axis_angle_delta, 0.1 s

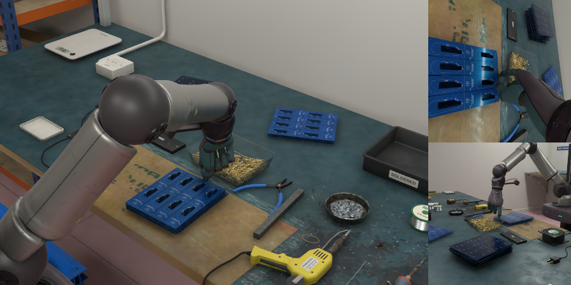R 550 -14 33, -6 -33 -94, 53 79 -31, 0, tips 33 78 94, 28 110 121, 5 40 64, -10 37 59, -22 38 54. Base. Camera -263 -746 821, 63 57 -53, 67 -74 -1

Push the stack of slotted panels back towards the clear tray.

position: -0.6 0.0 -0.1; thumb: 0.0 0.0 0.0; index: 0.0 0.0 0.0; middle: 0.0 0.0 0.0; ring: 0.0 0.0 0.0; little: 0.0 0.0 0.0
base: 0.0 0.0 0.0
